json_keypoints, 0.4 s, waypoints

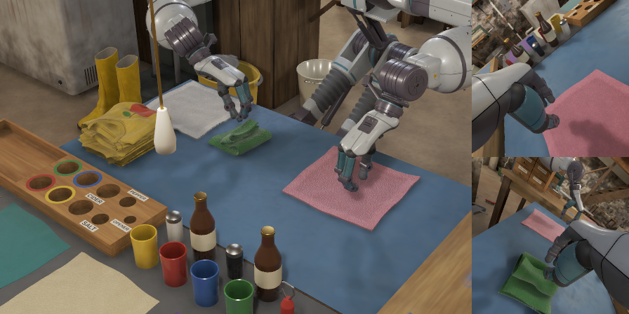R 699 251 894, -4 24 -97, -19 95 24, 11, tips 22 44 152, 30 74 154, 6 77 154. L 670 665 887, -2 0 -100, -100 -6 2, 28, tips 22 -34 154, 30 -82 155, 6 -82 154. Base. Camera 1669 1528 1805, -50 -67 -55, -79 62 -3
{"right": {"points": [704.2, 222.3, 1010.7, 702.2, 236.6, 890.6, 696.4, 265.9, 898.1], "thumb": [21.6, 44.3, 152.3], "index": [29.7, 74.3, 153.9], "middle": [5.9, 76.6, 153.7]}, "left": {"points": [672.7, 665.6, 1007.2, 645.7, 663.8, 887.9, 693.9, 666.6, 886.7], "thumb": [21.7, -33.6, 153.7], "index": [29.8, -82.3, 154.6], "middle": [6.1, -82.2, 154.0]}, "base": [0.0, 0.0, 0.000]}

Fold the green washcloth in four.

{"right": {"points": [704.6, 220.6, 1010.6, 702.8, 233.4, 890.1, 696.3, 266.4, 898.7], "thumb": [21.6, 40.3, 153.3], "index": [29.7, 75.3, 154.9], "middle": [5.9, 75.6, 154.7]}, "left": {"points": [672.9, 664.7, 1007.5, 646.0, 663.0, 888.2, 694.0, 665.8, 887.0], "thumb": [21.8, -33.7, 153.7], "index": [29.7, -82.4, 154.6], "middle": [6.1, -82.5, 153.8]}}
